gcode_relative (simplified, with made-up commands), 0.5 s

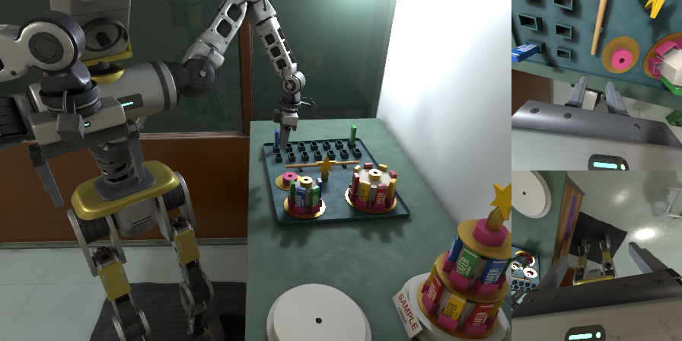R 389 -108 1220, 0 0 -100, 0 -100 0, 110. L 77 502 949, -7 -13 -99, 86 -51 1, 34. Base. Camera 887 -159 1525, -69 47 -55, 57 82 -2

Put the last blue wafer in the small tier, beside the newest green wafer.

T2 G91 G1 X-103.8 Y58.5 Z1.9 A-5.0 B3.1 C0.1 S34.5
